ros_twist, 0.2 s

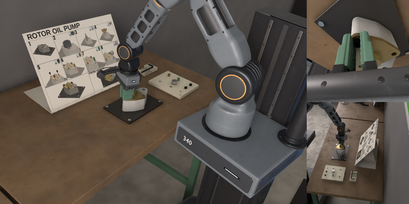R 157 -386 78, 0 0 -100, -25 -97 0, 12. Base. Camera 832 405 737, -61 -58 -55, -74 66 11

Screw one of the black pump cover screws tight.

twist: {linear: {x: -0.002, y: 0.001, z: -0.001}, angular: {x: 0.01, y: -0.02, z: -2.08}}
gripper: {position: 0.000}
cmd_vel: {linear: {x: 0.000, y: 0.000}, angular: {z: 0.00}}
